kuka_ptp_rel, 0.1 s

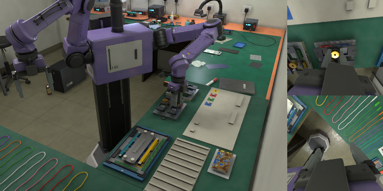R joints 165 -15 -51 105 49 -93 -26, 365 -459 1090, 0 0 -100, 0 -100 0, 94. L joints 116 49 63 126 -54 -89 116, 395 148 858, 0 0 -100, 31 -95 0, 25. Torso joints 655. Base. Camera 1260 -489 1563, -75 40 -53, 47 88 -1

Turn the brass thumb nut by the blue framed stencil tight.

L: PTP_REL {A1 -1.63, A2 0.39, A3 1.67, A4 -0.03, A5 -0.12, A6 -1.32, A7 -11.19}
L: GRIP(16.2)
